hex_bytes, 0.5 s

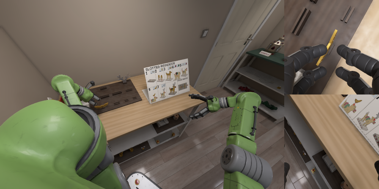R 329 522 409, -70 62 34, 20 -29 94, 126, tips 18 -74 147, 18 74 147, -18 74 147, -18 -74 147. L -317 514 459, 17 90 40, 77 13 -62, 13, tips 19 14 147, 18 -14 147, -18 -15 147, -18 14 147. Base. Head 33 45. Camera 663, 0 71 71, 100 0 0

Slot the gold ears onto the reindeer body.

8028028038008008000008008008008008008008008008008008008007B57A4A5F5A4686B90E70800800800800800800800800800800800800800800800800800
